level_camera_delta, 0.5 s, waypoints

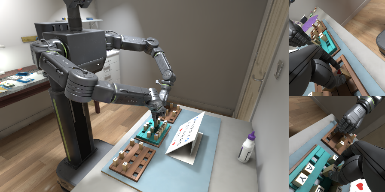R 68 508 727, -1 100 0, 45 0 89, 4, tips 13 27 104, 13 50 105, 6 37 53, -9 36 47, -18 35 42. L 101 534 895, 0 100 0, 47 0 88, 6, tips 13 -26 104, 13 -53 105, 6 -37 62, -8 -34 55, -18 -33 50. Base. Camera 588, 0 45 89, 100 -1 0

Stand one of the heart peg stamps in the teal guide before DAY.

R499524499500500500496t501510497i502490497m500500500r500500500l500500500 L500503500500500500494t501490497i502513496m500500497r500500498l500500498 B500500500
